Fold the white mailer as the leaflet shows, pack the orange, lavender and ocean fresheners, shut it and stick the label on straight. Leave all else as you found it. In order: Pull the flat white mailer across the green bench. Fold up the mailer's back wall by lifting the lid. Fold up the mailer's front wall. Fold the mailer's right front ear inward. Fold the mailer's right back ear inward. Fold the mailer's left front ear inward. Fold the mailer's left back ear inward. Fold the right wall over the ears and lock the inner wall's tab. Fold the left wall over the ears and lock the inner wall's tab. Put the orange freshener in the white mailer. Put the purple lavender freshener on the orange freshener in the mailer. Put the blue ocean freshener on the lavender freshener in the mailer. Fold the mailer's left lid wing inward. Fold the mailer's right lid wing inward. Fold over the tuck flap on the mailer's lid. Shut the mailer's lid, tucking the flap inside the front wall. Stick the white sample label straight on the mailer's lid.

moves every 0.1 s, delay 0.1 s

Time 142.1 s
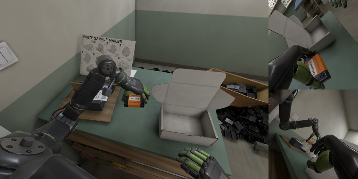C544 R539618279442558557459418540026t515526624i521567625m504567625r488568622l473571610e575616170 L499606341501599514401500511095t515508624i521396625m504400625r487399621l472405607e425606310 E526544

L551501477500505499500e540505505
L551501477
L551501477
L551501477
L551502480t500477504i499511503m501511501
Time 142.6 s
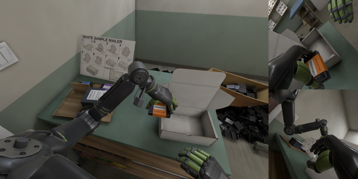C544 R539618279442558557459418540026t515526624i521567625m504567625r488568622l473571610e575616171 L528607329502599513402500518095t514508624i521396625m504400625r487400621l472405607e447608314 E526544

L552503484e534490505
L551507495e525480514
L548513505e520477515
L535528508e512491504
L519543507
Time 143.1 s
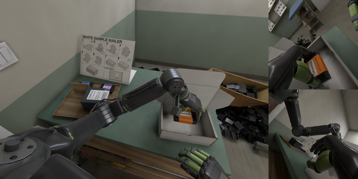C544 R539618279442558557459418540026t515526624i521567625m504567625r488568622l473571610e574616171 L556613326502599514402500518096t514510623i521397625m504401626r487400622l472405607e465600318 E526544

L507552503t501475504i499510502m501509500
L499552500
L497536500
L497517501
L498507500
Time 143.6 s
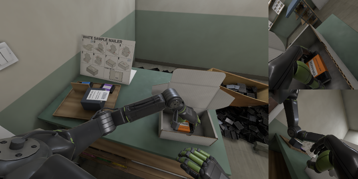C544 R539618279442558557459418540026t515526624i521567625m504567625r488568622l473571610e574616170 L559636327503599513402500518096t515510624i521397625m504401626r487401622l472405607e464607312 E526544

R499499500 L498506500
L499504500
hold
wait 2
L500499500500500500500
hold
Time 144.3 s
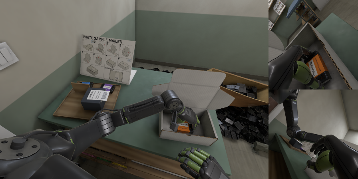C544 R539618279442558557459418540026t515526624i521567625m504567625r488568622l473571610e575616171 L560638327504599513402502518096t515511623i520397625m504402626r487401622l472405607e463608312 E526544

hold
hold
hold
L499499499500500500500
hold
L499499500
